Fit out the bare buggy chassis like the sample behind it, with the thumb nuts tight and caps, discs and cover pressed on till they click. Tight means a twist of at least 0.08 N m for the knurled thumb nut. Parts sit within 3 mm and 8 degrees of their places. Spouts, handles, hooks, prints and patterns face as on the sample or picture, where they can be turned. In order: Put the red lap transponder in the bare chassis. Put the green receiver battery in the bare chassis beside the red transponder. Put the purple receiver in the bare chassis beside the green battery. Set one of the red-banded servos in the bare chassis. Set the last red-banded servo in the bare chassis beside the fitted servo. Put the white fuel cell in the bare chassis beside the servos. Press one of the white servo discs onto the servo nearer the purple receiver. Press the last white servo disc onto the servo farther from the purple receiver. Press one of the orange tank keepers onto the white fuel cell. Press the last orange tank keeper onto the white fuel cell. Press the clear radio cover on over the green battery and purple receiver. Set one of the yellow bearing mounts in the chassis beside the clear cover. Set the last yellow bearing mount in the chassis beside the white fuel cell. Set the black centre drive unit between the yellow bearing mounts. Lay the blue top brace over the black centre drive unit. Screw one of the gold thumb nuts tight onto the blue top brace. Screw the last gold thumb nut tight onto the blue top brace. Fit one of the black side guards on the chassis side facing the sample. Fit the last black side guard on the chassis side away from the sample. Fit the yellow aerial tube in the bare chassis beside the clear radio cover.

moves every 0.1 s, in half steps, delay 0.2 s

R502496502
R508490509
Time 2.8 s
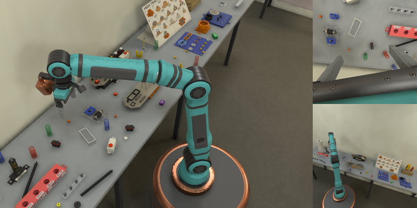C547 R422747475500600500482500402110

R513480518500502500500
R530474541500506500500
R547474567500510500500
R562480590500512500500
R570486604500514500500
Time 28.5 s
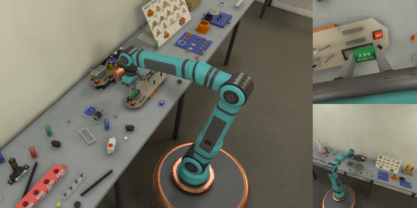C547 R484802554506599490450494414046

hold
R500502500
R499506503
R499508503
R499508505
R500506504
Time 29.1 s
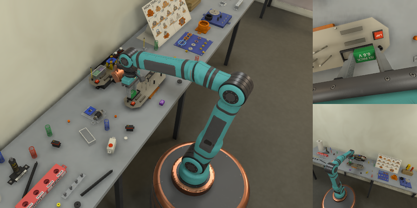C547 R484804554506599490450494414046

R500506504503500501500
R501506502506500503500
R502506499511500507500
R502508499515500510500
R502506496515500510500
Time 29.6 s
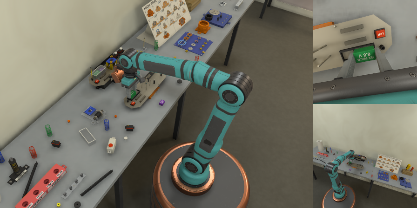C547 R484806555503600494450496414046

R502506496
R501504497506500503500
R502502499
hold
hold
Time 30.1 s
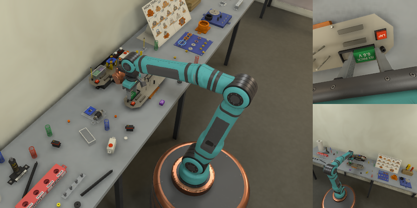C547 R484807555500600500450500413046

R502500499500500500510
R502500499500500500505
hold
R502498499
hold
hold
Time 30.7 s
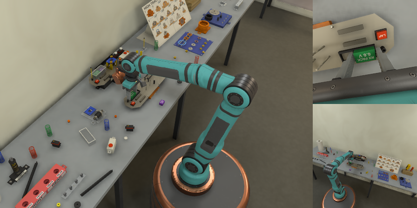C547 R484807555500600500450500413051

hold
R502480499
R503462498500504500500
R517454497500516500500
R534460494500532500500
R557474493500556500500
R575488490500576500495
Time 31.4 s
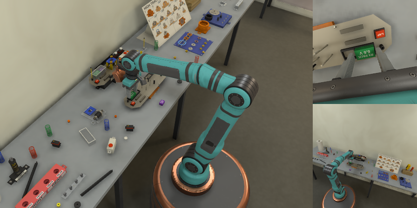C547 R485802555500600500446500416051

R588496488500590500500
R593502487500596500495
R597502487500598500500
R598504487501598498495
R597502486501598498500
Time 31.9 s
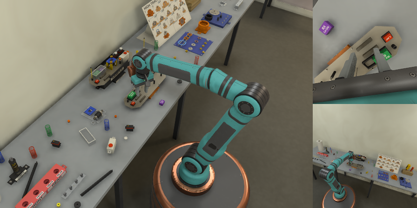C547 R501800553499600500409499459042

R594504489500596498500
R585508490500588498500
R573516490500574498500
R552530493500552500500
R532540496500532500500
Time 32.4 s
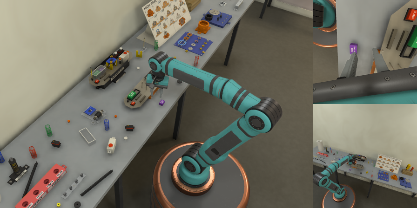C547 R520802550500600500403500526037

R516532498
hold
hold
hold
hold
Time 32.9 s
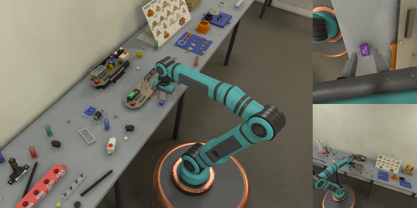C547 R525807549499600500410500544037

hold
hold
R499500503
hold
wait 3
R502510499
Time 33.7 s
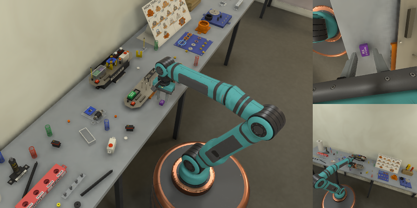C547 R525808550500600500410500544037

R502520499
R502526499
R502524499
R500516500502500499500
hold
hold
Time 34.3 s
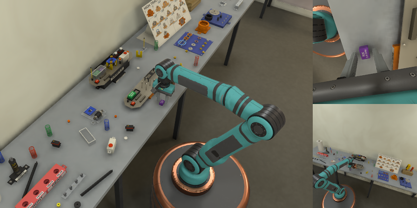C547 R525812550500600500410500544037

R502500499500500500481
hold
hold
hold
hold
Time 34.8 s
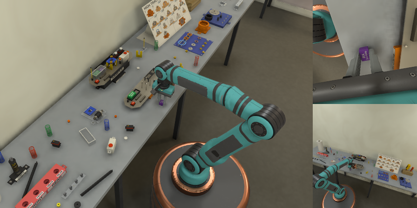C547 R525813549500600500410500544021

R500498500500500500496
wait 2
R501480502500498500505
R499460503500492500500
R491442504498472501500
R481436507497450499500
R472448512496428500500
